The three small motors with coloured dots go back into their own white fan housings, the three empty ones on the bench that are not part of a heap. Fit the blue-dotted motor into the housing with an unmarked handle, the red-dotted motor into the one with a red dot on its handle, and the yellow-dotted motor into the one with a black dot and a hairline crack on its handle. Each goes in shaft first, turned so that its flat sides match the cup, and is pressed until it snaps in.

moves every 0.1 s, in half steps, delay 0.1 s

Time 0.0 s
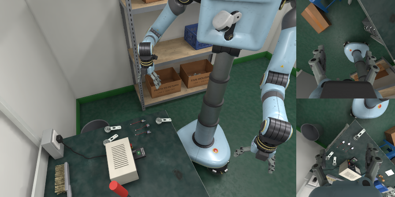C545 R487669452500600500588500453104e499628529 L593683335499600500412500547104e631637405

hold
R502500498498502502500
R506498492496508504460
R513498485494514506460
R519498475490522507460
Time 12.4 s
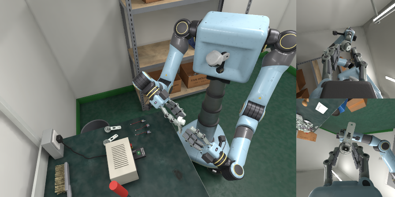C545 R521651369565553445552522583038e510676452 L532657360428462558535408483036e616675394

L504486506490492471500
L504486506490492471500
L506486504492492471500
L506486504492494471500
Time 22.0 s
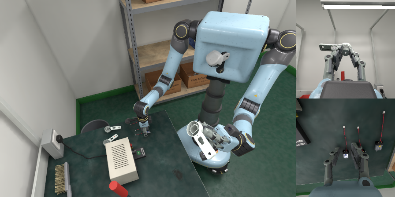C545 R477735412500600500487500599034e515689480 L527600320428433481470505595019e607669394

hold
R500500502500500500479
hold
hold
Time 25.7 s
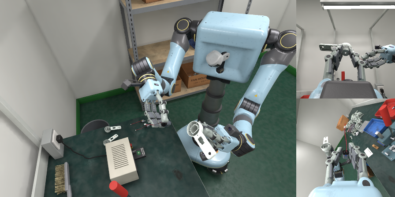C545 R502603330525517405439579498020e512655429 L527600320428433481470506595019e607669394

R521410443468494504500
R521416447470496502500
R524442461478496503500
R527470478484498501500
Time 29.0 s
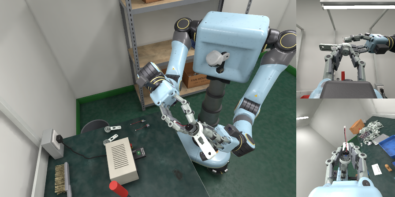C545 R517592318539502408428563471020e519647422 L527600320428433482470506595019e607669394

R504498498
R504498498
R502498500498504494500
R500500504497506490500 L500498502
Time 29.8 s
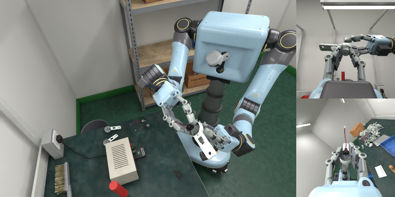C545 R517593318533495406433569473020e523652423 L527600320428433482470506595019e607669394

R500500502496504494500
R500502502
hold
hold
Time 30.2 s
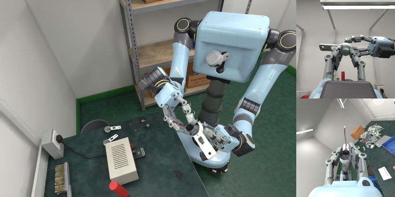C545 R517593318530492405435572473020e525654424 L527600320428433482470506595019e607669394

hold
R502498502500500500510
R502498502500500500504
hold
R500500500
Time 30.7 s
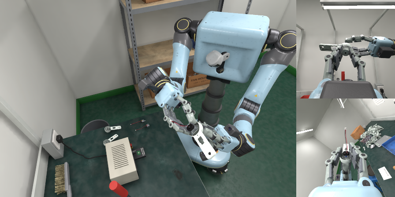C545 R517593318530492405435572473024e525654424 L527600320428433482470506595019e607669393

hold
hold
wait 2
R500494502
R500490500
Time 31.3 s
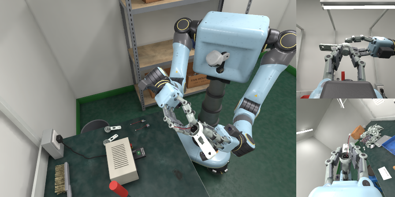C545 R517593318530492405435572473024e525654424 L527600320428433482470506595019e607669393

R504486500500502498500
R510484501
R514484501
R512488501500500498500
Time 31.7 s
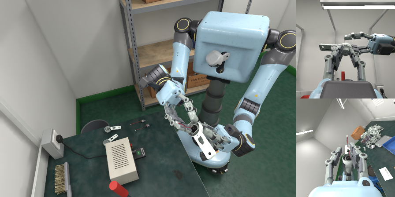C545 R518590318529492405436572474024e525652423 L527600320428433482470506595019e607669393

L498498500
R504498502
R506500502 L496498500
R506502502 L496498500
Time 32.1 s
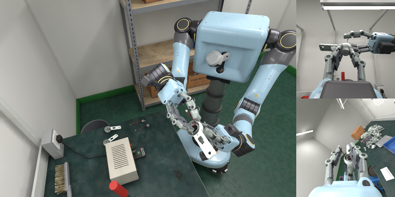C545 R520589318529492405436572474025e527652423 L527600320428433482470506595019e607668393

R508504502500500500500 L494496500
R510504503 L492494500
R512506503 L492492500
R512508503 L490490499
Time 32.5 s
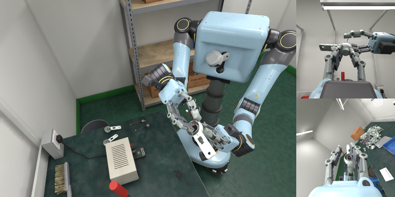C545 R520590318528491404435572475025e528652423 L527600320428433482470506595019e607668393

R514510503 L488488499
R516510503
L488486497
R516510503 L486484497
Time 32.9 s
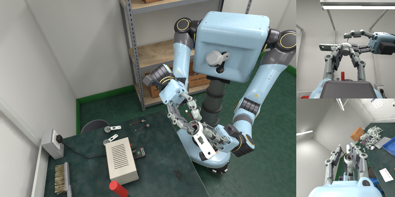C545 R520590318527491404434571474025e528653423 L527600320428433482471506595019e607668393

hold
R516512503
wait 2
R510506501
R504500500
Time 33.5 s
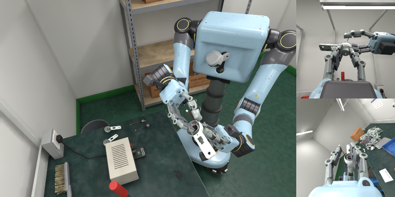C545 R520590318527490404434571474026e529653423 L527600320428433482471506595019e607668393

R494490498
R482480501504494496500 L492490504
R471470522508490498500 L503496524494506496500
R467468552512482501500 L515504547486514491500
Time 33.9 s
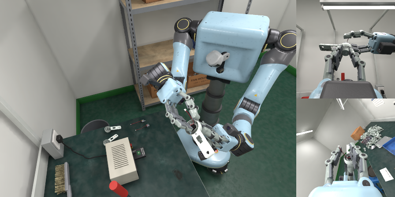C545 R518588318529492405436572474024e525650422 L525598320428433482470506595019e606667393

R481484581516476501500 L524506567481518487500
R500504598520472501532 L528506578477522487500
R510514607520470503500 L529506582475524487500
R514518609520468505500 L529506584475524485500
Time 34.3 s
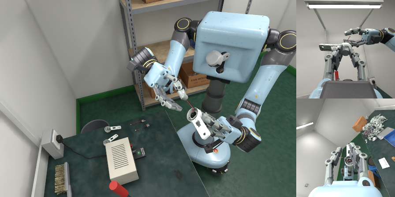C545 R514585337546505412440575473030e507648428 L530600335421439502485522596019e611673395

R514520609518466505500 L529506586475524485500
R518522609518464505500 L527506584475524485500
R524526606518464507500 L527504584475524485500
R532530602518466509500 L527506584475524485500
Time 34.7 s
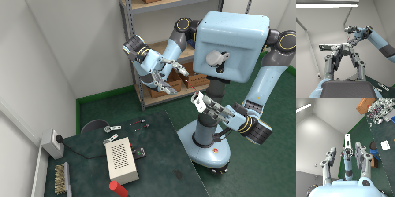C545 R517589360566517426445577469056e495650436 L536601353416451525505540592019e615675396

R537532596516466509500 L527506582477524487500
R535530586514468507500 L526504578477524487500
R526522566512476505500 L519502559483518489500
R516514541508484504500 L512500537488512493500
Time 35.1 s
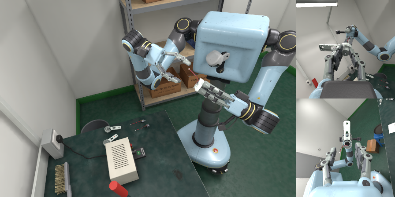C545 R524595380579528445448578465056e491652442 L541603370418466545523552582019e615676397

R509506519504490502500 L507500518
R504502506
hold
hold
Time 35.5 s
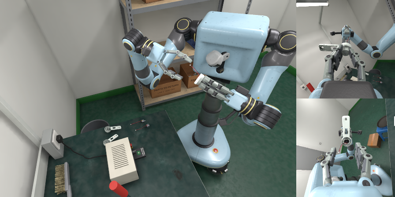C545 R525596383581530450449578464056e490652442 L542603373419469549527555579019e614675397

hold
hold
L502498502
hold
hold
L500498502
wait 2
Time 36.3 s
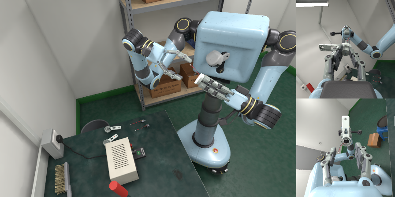C545 R525596383581530450449578464056e490652442 L542603373419469549527555579019e614675397

R510502495500502502500
R521506487500504504500
R531510480502506506500
R537514476502506506500
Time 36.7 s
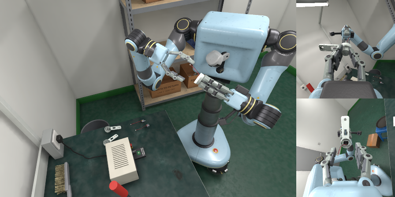C545 R529598381579533448446577466056e496653438 L542603373419469549527555579019e614675397

R537514476
R533512478500502500500
R521508485
R512504493
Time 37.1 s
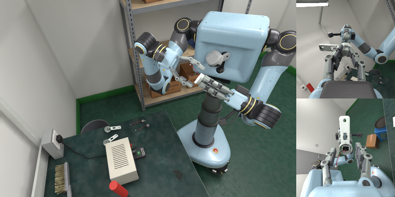C545 R536601376578534447445576467056e504655434 L542603373419469549527555579019e614675397

R504502498
hold
hold
R500500502500500500477
hold
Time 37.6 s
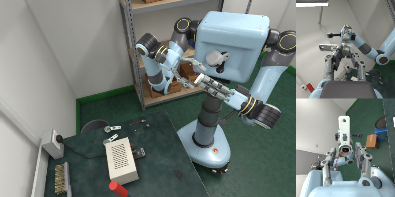C545 R537601375578534447444576467056e506656433 L542603373419469549527555579019e614675397

hold
R502498500
hold
hold
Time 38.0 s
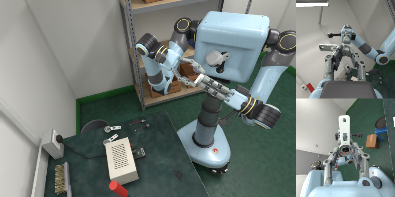C545 R537601376578534447444576467039e506656433 L542603373419469549527555579019e614675397

hold
R500500500500500502490
hold
hold
R500500500500502500500
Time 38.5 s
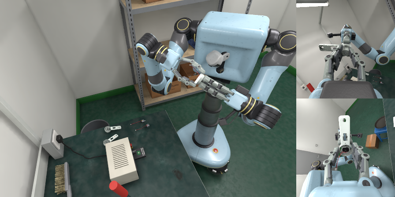C545 R537601376578534447444576467039e506656433 L542603373419469549527555579019e614675397

hold
hold
L502498502500500500516
hold
hold
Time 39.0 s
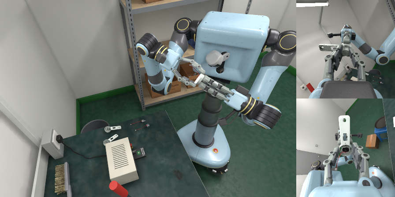C545 R537601375577534447444576468039e506656433 L542603373419469549527555579024e615675397

R502498502
L500500500
hold
L504500498
L512502493
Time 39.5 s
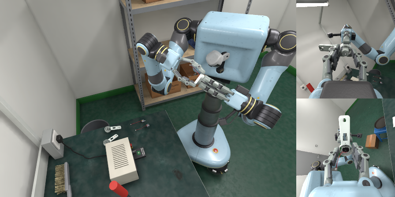C545 R537601376577534447444576468039e506656433 L542603373419469549527555579035e614675397

R498498502 L523508487
R494496506 L531512482
R489496511502502498500 L531510482
R483500515506504496500 L525508485
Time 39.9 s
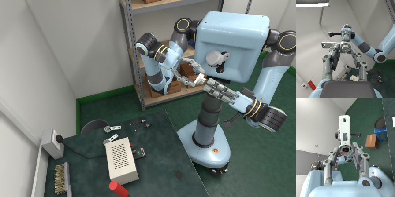C545 R536601376577534446444576468039e504655434 L548605370419469549527555579035e622677393

R481510517512510493500 L514504493
R483522517519516489500 L506502498
R489530515523520487500
R491534516527520487500
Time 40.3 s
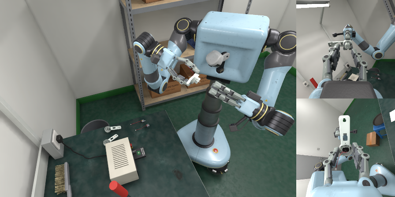C545 R532604380574535443447583482039e500659440 L550606368419469549527555579035e625677392

R491534516527522485500
R489534513525522485500 L500498500
R489534513525522485500
R489534515525522485500
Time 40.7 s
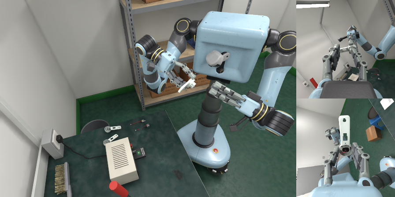C545 R530612383568539439456589507039e499664446 L550606368419469549527555579035e625677392

R491534516525522485500
R491536516525522485500
R489536515525524485500
R489534515523524485500
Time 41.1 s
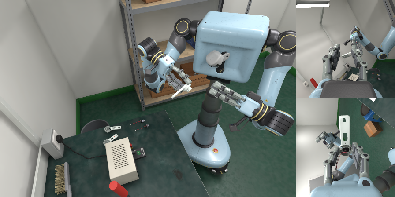C545 R527620386562544435469590531039e497669454 L550606368419469549527555579035e625677392

R491534516523524485500
R491534514523524483500
R489534513523524483500
R489534515521524485500
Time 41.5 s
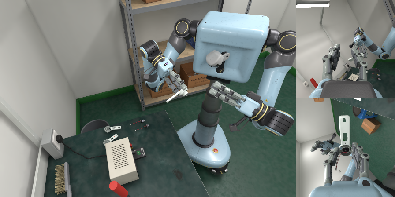C545 R525627389556548432485586549039e497672459 L550606368419469549527555579035e625677392

R491536518521524485500
R489536515523526485500
R489534515523526485500
R489534515521526485500
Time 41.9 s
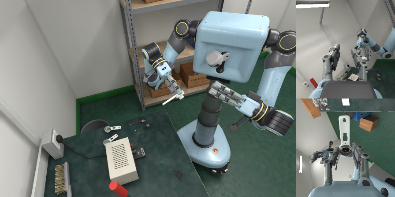C545 R523636392548554431509576565039e496677468 L550606368419469549527555579035e625677392

R489536515519526485500
R491536516519526485500
R491536516521526485500
R489536515521528485500
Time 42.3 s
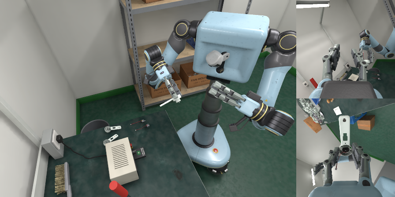C545 R520644395540559430531563571039e498680475 L550606368419469549527555579035e625677392

R489534515519528485500
R489534517519528485500
R489536517519528485500
R489536517517528487500
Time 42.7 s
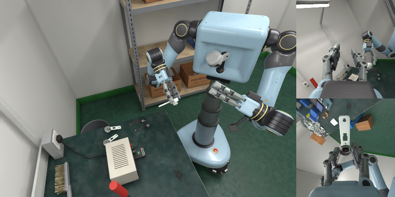C545 R518651398534565431550549571039e499682480 L550606368419469549527555579035e625677392

R491528514513522491500
R498512506506512494500
hold
R500498500
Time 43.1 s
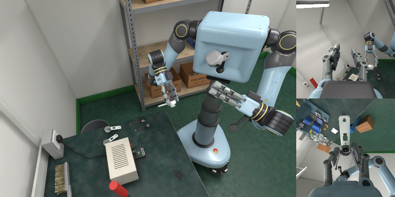C545 R516657401528568433565539566039e501684484 L550606368419469549527555579035e625677392

hold
hold
R496516508506512494500
R491532514515526489500
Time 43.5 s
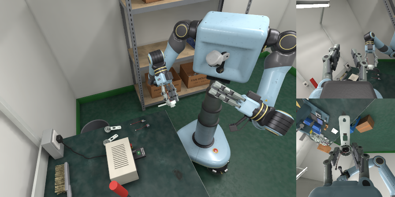C545 R516657401527569433566538565039e501684485 L550606368419469549527555579035e625677392

R491536518517530487500
R489536517517530487500
R489536517515532487500
R489536517515532487500
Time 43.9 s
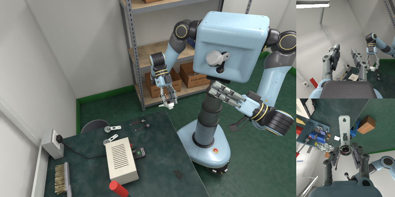C545 R514664404521574436580525554039e504686488 L550606368419469549527555579035e625677392

R489536517515532489500
R489536517515532489500
R489536517515532489500
R489536517515532491500
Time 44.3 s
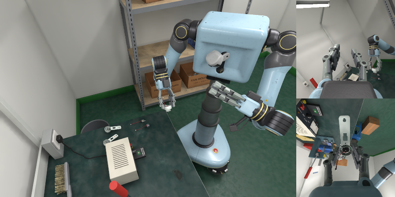C545 R512673408513579440593511535039e510689492 L550606368419469549527555579035e625677392

R489536517513534491500
R489536517513534491500
R489536517513534491500
R487538519512534493500
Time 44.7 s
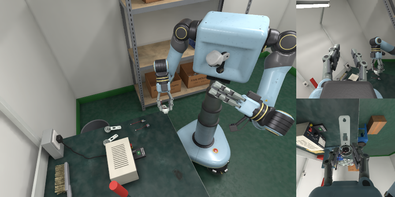C545 R509682412504585447600500508039e520692495 L550606368419469549527555579035e625677392

R487538519512534493500
R489538517510534493500
R489536517510534495500
R489536519510536495500
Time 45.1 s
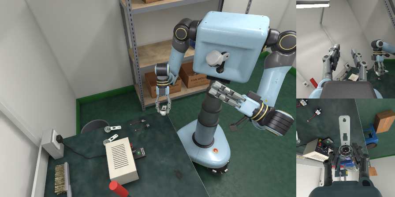C545 R506691416496589454598495482039e528694497 L550606368419469549527555579035e625677392

R489536519510536495500
R489538517510536497500
R489538517508536496500
R489538519508536496500
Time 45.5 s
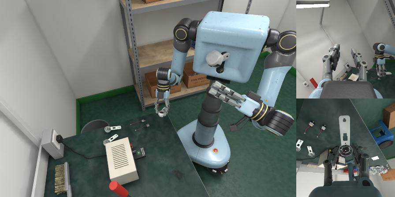C545 R503699419488592463589494455039e536695499 L550606368419469549527555579035e625677392

R487538519508536498500
R487538519508536500500
R489536519508536500500
R489538519508536500500
